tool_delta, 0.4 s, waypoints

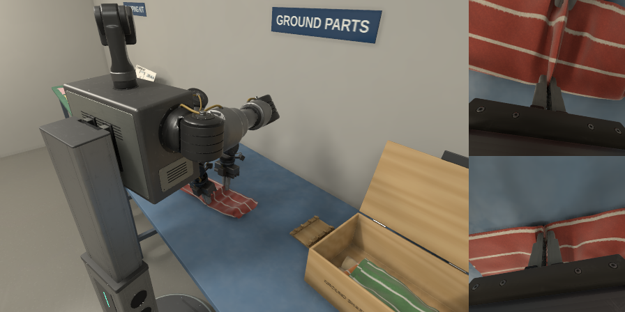R -49 781 1081, -7 99 -9, 79 0 -62, 4. L -126 780 983, 16 97 20, 78 0 -62, 4. Base. Camera 803, -1 49 87, 100 1 0

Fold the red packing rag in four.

R498499462500500500502 L511501463500500500496 B500500500
